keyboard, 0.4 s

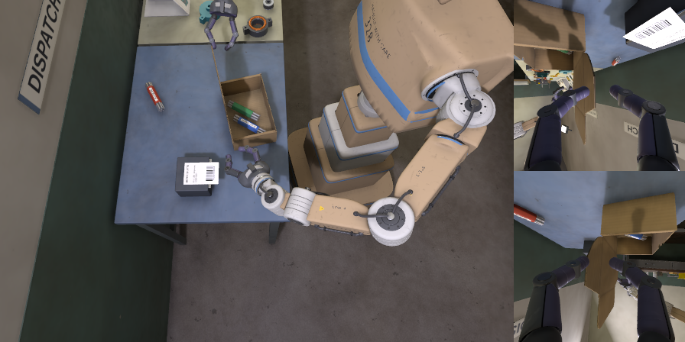R -149 934 779, -14 58 -80, 99 5 -14, 27, tips 0 -23 146, 0 22 146. L -88 924 372, -51 46 73, -82 0 -57, 28, tips 0 23 146, 0 -22 146. Base. Camera 1101, -2 95 32, 100 3 0

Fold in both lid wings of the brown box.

R> a24 r5 s3 k7 l1
